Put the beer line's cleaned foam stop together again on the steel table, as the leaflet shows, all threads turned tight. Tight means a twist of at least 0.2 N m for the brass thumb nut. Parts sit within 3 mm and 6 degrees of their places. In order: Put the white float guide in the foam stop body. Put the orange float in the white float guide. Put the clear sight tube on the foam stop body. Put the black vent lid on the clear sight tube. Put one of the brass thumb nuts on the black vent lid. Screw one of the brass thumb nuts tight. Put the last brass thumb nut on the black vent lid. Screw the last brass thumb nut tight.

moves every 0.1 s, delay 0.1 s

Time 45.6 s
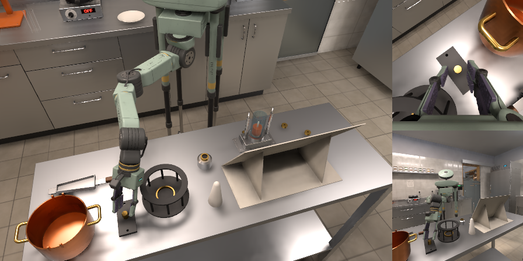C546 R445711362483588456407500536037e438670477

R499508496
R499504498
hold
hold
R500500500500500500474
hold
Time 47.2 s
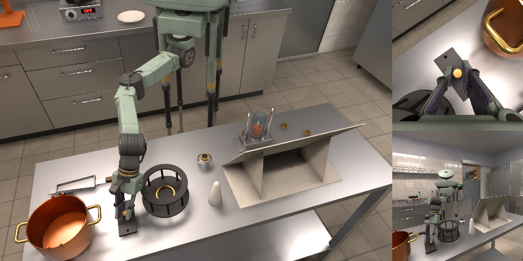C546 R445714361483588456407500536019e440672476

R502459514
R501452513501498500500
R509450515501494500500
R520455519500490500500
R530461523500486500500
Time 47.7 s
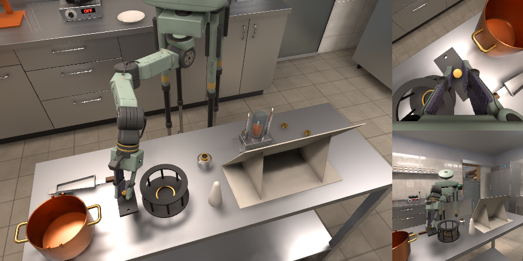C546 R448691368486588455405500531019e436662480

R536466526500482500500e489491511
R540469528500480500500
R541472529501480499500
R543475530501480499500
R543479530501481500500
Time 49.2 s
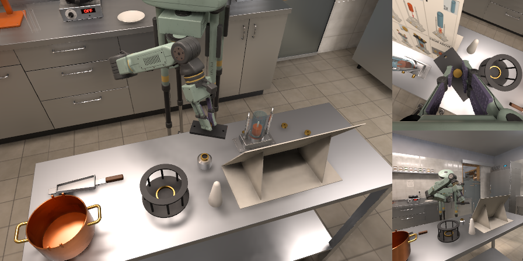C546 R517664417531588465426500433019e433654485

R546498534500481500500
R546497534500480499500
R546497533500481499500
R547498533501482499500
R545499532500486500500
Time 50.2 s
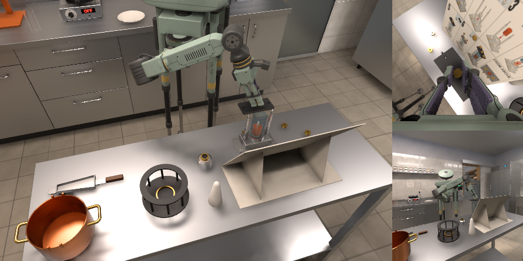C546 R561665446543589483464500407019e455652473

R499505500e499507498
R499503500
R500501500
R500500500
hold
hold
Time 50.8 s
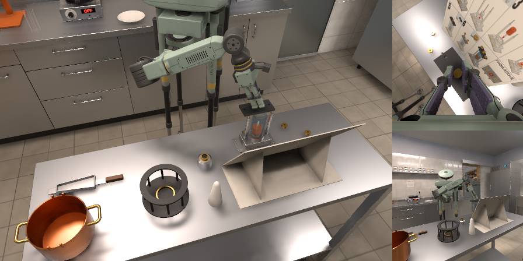C546 R561667446544588483463500407019e455654472

hold
R501500501
R503501501
R505501502
R505501502
R505501502500499500500
R505501502
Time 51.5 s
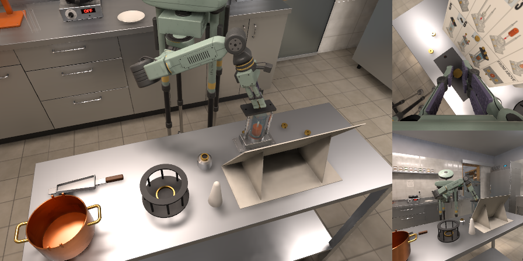C546 R563667447543588483463500407019e456653472

R505501502
R505501502
R505501502
R505501502
R504503501
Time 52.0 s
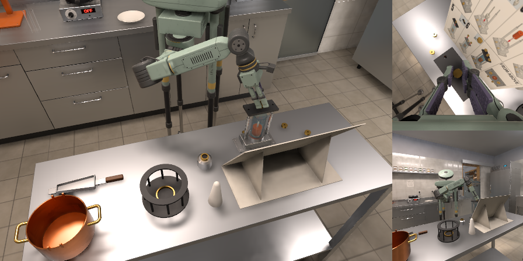C546 R566668448544588483464500407019e459653471

R502505500
R500506500
R499505500
R499505500
R500505500
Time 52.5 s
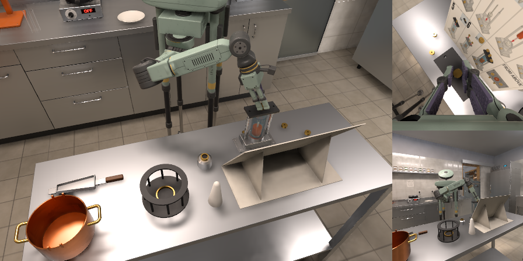C546 R566671448544588484464500407019e458654471

R500505500
R500505500
R500506500
R500506500
R500505500
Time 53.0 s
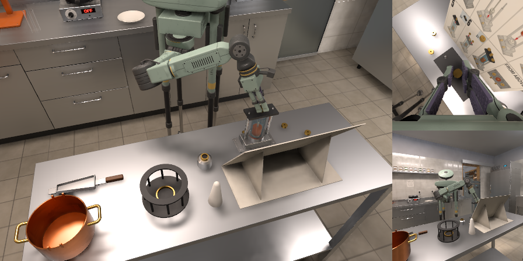C546 R566674448544588483464500407019e458656471

R499505500
R499505500
R500505500
hold
hold
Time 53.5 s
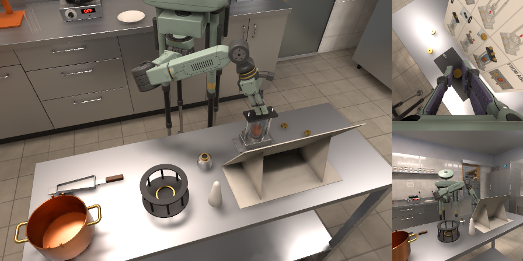C546 R566677448544588483464500407019e457657471

R500502500500500500516
hold
hold
R500500500
hold
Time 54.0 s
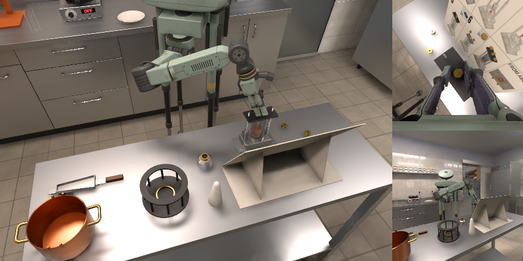C546 R566677448544588483464500407033e457657471

hold
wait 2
R494488501
R492477504499498500504
R506476512496491502500
R525481519492482503509
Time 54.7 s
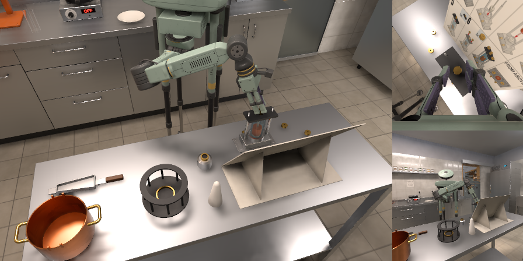C546 R564672449544588483465500406035e456655472

R541490524488475505500
R547499524486472505514
R547512523485471505500
R544523521486470506511
R534533517490471512500e542508494
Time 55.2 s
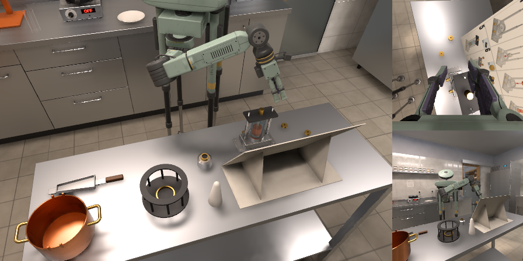C546 R584669460544589484509478403049e474650469

R526538514494472518505e547507497
R520542511497473521500e548508500
R516542509499473521504
R514542508501474520500
R512540508503477518500
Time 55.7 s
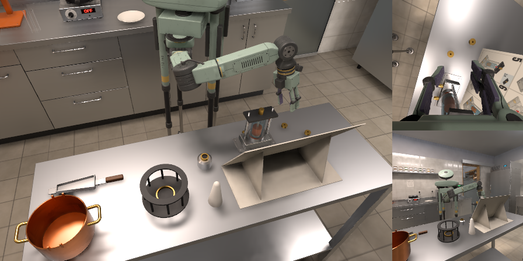C546 R599691468517598494567484427060e503655468

R510533506503484513500
R508527505502491509500
R504518502501497504500
R501511501
R500505500
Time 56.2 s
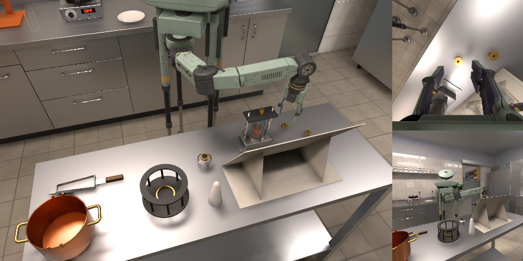C546 R603705470500600500582501443060e514660470

R500503500
R500502500
hold
hold
hold
R501508500
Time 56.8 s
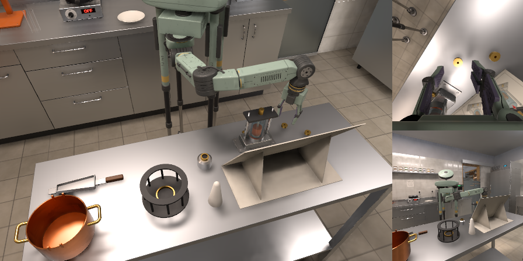C546 R603707470500600500582500442060e514661470

R501516501500500500489
R501522501
R501522500500500500483
R501520500
R501516500
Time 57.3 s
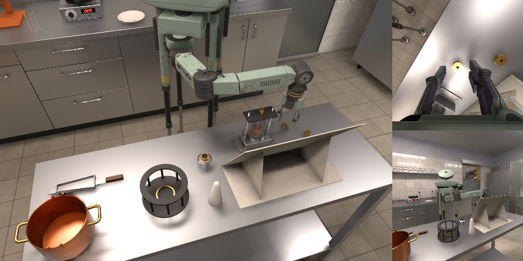C546 R603715470500600500582500442046e514665469

R500509501
hold
R500501500
hold
R500500500500500500474
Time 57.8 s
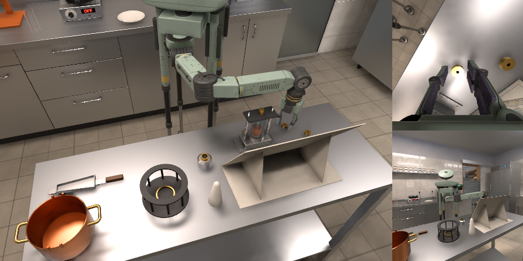C546 R603720471500600500582500442042e513667468

hold
hold
hold
hold
hold
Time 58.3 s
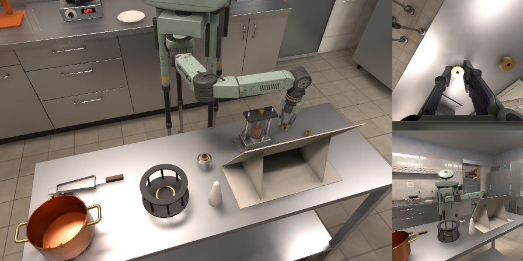C546 R603720471500600500582500442025e513667468

hold
hold
R500500500500500500490
hold
hold
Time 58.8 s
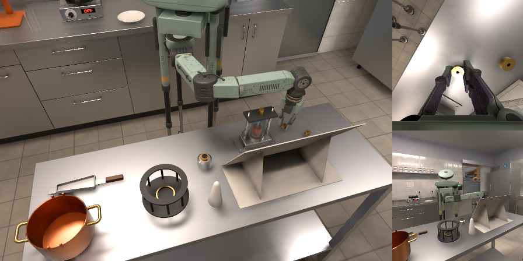C546 R603720471500600500582500442024e513667468

hold
hold
R500487500
R499472499499498498500
R495457496496492492500
R491450493492485486500
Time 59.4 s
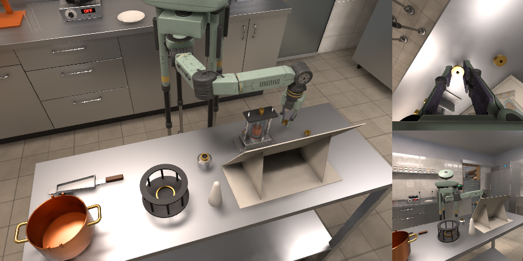C546 R603710470505600498584495447024e510662468

R488447490488479483500
R486448490485475483500
R485448489482474484500e455491497
R484450489481476488500e461493499
R480451486482476496500
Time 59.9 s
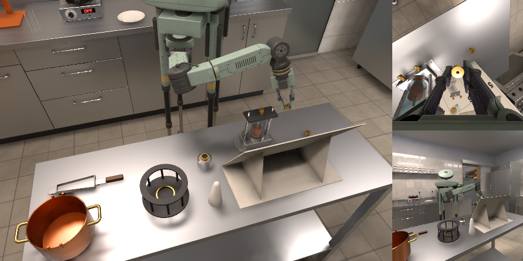C546 R595682464538590479591460493024e487655466

R475453484485476506500
R468463480492476516500
R461475477499476523500
R456489474504475525500
R454499474506476524500
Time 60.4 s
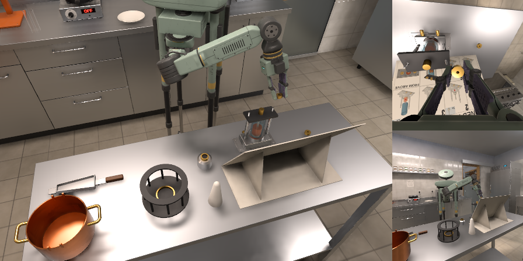C546 R579665455526595482592482535024e482647469

R454505474509478521500
R458507476510482517500e499495503
R467511481507490511500e494496502
R477513487e488501500
R488512493
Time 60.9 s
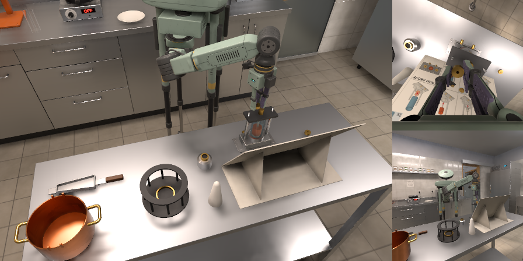C546 R557669443500600500579500561024e480645470

R496509497500500501500
R500505500
R501504501
hold
R500501500
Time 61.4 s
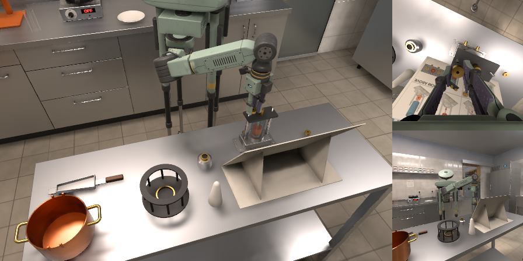C546 R556672442499600500579501561024e479647470

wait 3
R499500501
R498501502
R497501504
R496501504
R496500505
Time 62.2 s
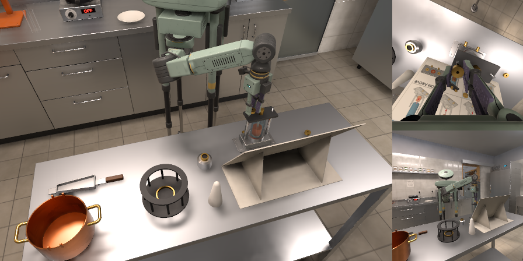C546 R556672443499600500579501561024e477647470

R496500504
R497502503
R499505502
R500506500
R500506499
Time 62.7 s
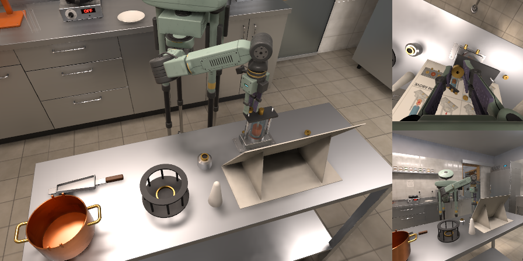C546 R554674445500600500579501561024e475648470

R500505500
R500505500
R500506500
R500506500
hold
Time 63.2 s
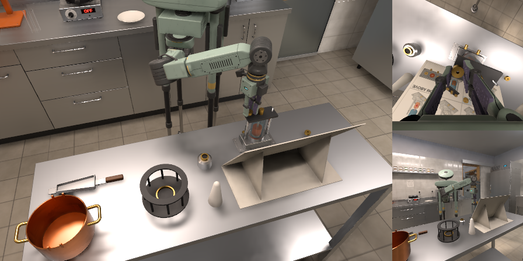C546 R554677445499600500579501561024e474649469

hold
R500500500500525500504
R500500500500550500500
R500500500500560500500
R500500500500560500500
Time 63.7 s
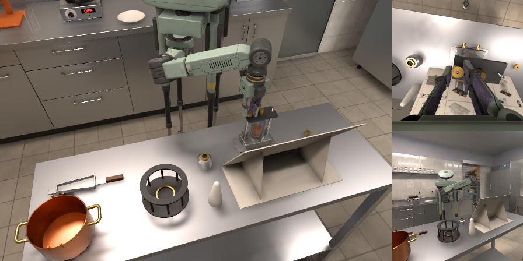C546 R554677445500600500596500530024e473648470

R499500500499562500500
R499500500499561500500
R499500500500562500500
R499500500500561500500e499492504
R499500500500560500500
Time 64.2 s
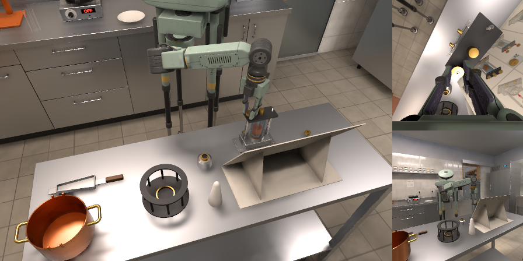C546 R554678445500600500568500427024e472640474

R498500500500561500500e500500500
R498500500500561501500e500502499
R498500501500561501500e500504498
R498500501500560501500e500499500
R498500501500562500500e500502499
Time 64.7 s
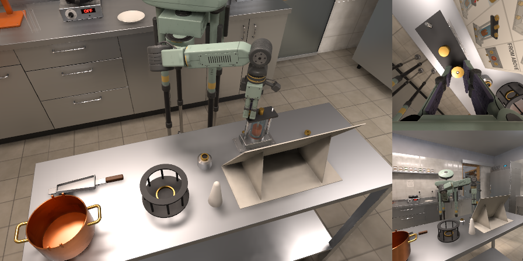C546 R554678445500600500465500406024e472639474

R498500501500561500500e499499501
R498500501501561501500e500501500
R498500502501560501500e500498501
R499500502500562500500e500502499
R499500502500560500500e500500500
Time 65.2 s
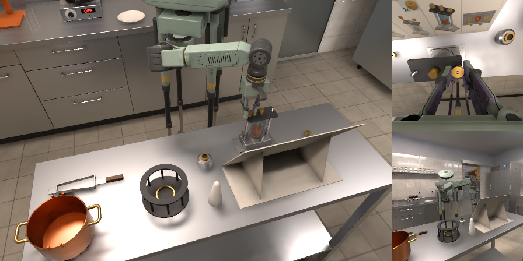C546 R554678444500600500400500492024e472639474

R499500502501561500500e500502499
R499500502501561500500e500498501
R500500502500557500510e500502499
R500500502500536500509
hold
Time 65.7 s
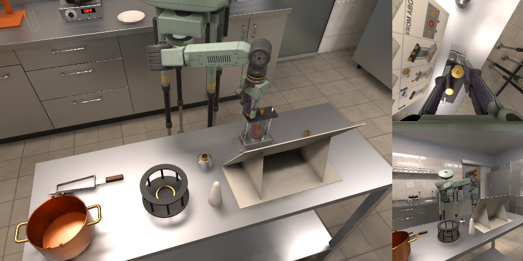C546 R554678444500600499448500585024e472639474

hold
R500500500501496500500
R500500500501476500500
R500499500500454500500
R500499500500443500500e503517491
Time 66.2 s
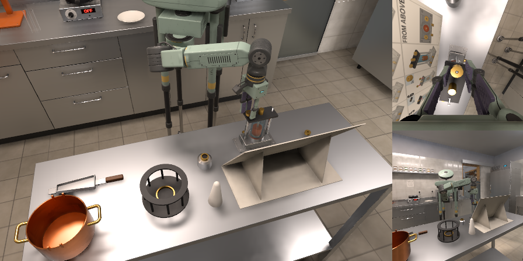C546 R554678445500600500446500584033e472640474

R500500500500441500500
R500501500500440500500
R500500500500440500500
R500500500500440500500e502502499
R501500500500441500500
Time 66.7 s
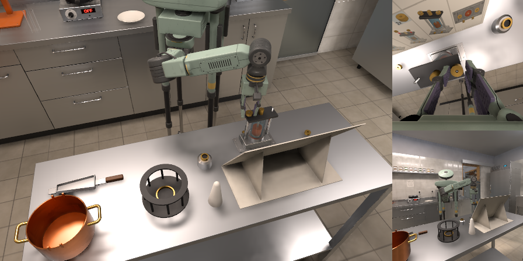C546 R554677445500600500400500492033e473648470

R500500500500441500500e500498501
R500500500500440500500
R499500500500442500500e500502499
R500500500500440500500e500497501
R500500500500440500500
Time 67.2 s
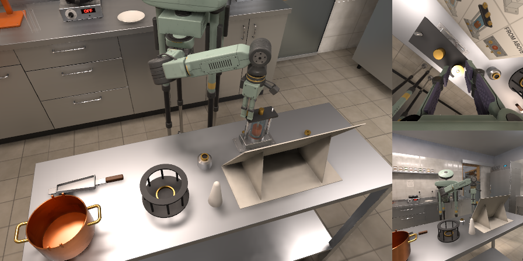C546 R554677445500600500460500408033e473649470

R500500500500441500500e500500500
R500500500500441500500e499498501
R500500500500441500500e500499500
R501500500500441500500e500498501
R500500500500440500500
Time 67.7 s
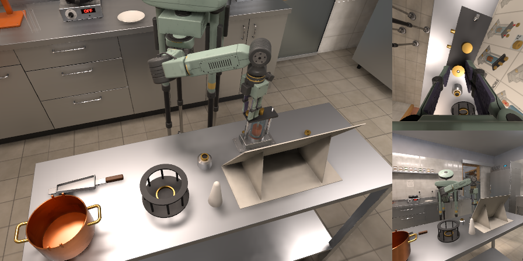C546 R554677445500600500563500423033e473648470

R500500500500442500500e500499500
R500500500500441500500e500498500
R500500500500441501500
R500500500500440500500e501499500
R500501500500440500500
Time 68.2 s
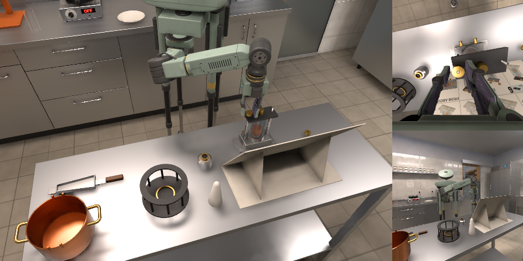C546 R554677445500600500598500520033e473649469

R499500500500444500500
R500500500500465500500
hold
R500500500500498500500
hold
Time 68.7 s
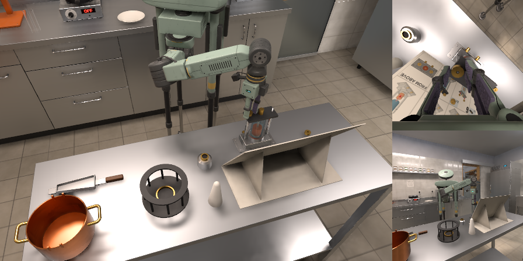C546 R554677445500600500557500582033e474650469

R500500500
R500500500500500500487
hold
hold
hold
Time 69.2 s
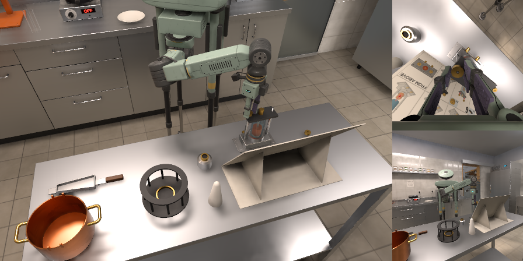C546 R554677445500600500557500582026e474651469

hold
hold
R500500501500505500492
R500500501500525500500
R500500501500547500500
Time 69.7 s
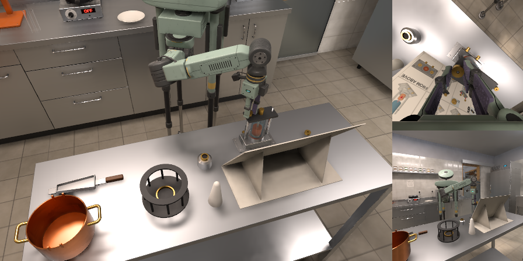C546 R554677445500600500563500578025e474650469

R500500501500558500504
R500500501500562500500e497482508
R500500501500561500500
R500500500500561500500
R500500500500560500500
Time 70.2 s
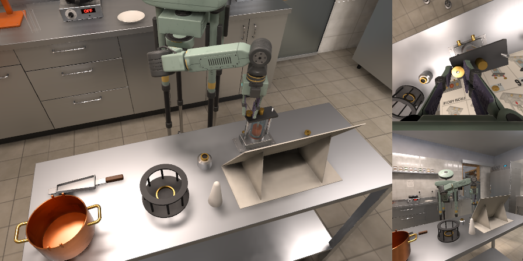C546 R554678445500600500598500483024e472643472

R500500500500561500500e499493504
R500500500500562500500
R499500500500562500500e499501500
R499500500499561500500
R499500500499561500500e499502499
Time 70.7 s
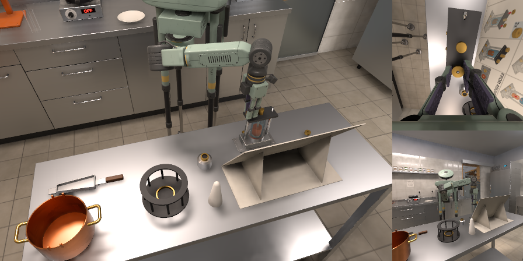C546 R554678445500600500527500404024e472639474

R499500500500561500500e500502499
R499500500500560500500e500504498
R499500500500561500500e500500500
R499500500500561500500e500502499
R498500501500562501500e500498501
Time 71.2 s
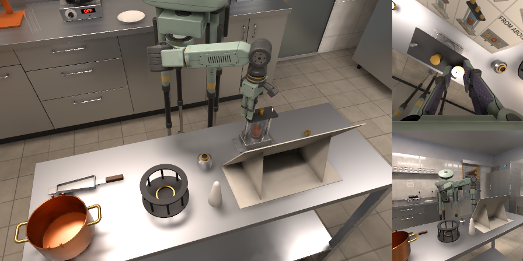C546 R554678445500600500425500434024e472639474

R498500501500561501500e500501499
R498500501500561500500e500499500
R499500501501561500500e500501500
R499500501501560500500e500498501
R499500501500557500510e500502499
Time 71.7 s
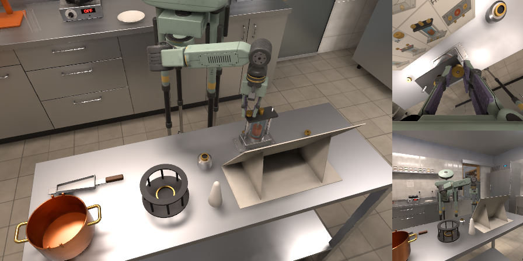C546 R554678444500600500408500539024e472639474

R499500501500536501509
hold
hold
hold
hold
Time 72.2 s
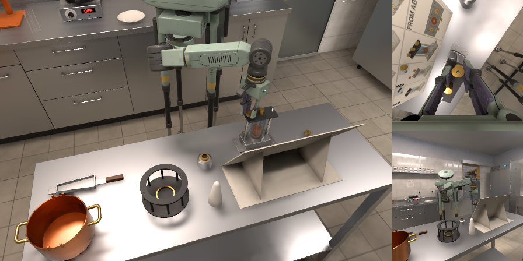C546 R554678445500600500433500574026e472639474

hold
R500500500500500500500
R500500500500496500500
R500500500500475500500e501511494
R500500500500452500500
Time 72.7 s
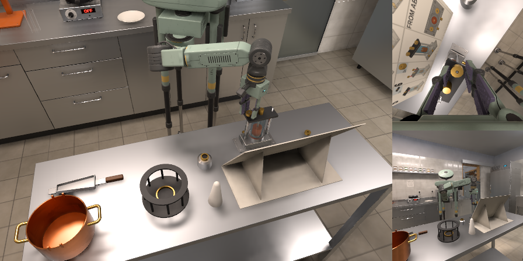C546 R554678445499600500428500570033e472639474

R500500500501442500500
R500500500500439500500
R500500500500439500500
R500500500500439500500
R500500500500439500500e500503499
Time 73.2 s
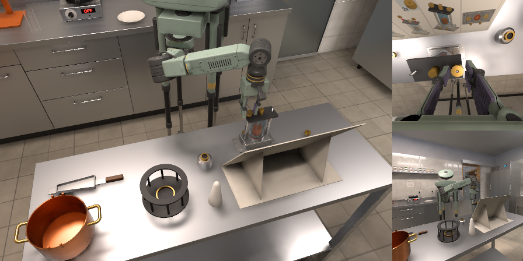C546 R554678445500600500404500471033e473647470

R500500500500439500500
R500500500500440501500e501497501
R500501500500440500500
R500500500500439500500e500499500
R500500500500439500500e499497501
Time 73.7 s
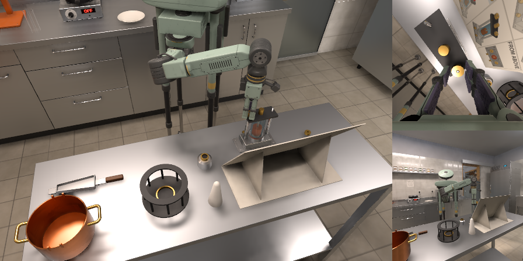C546 R554678445500600500485500401033e473648470

R500500500500439500500
R500500500500439500500e500498501
R500500500500439500500
R500499500500440500500e500498501
R500500500500440500500e501498500
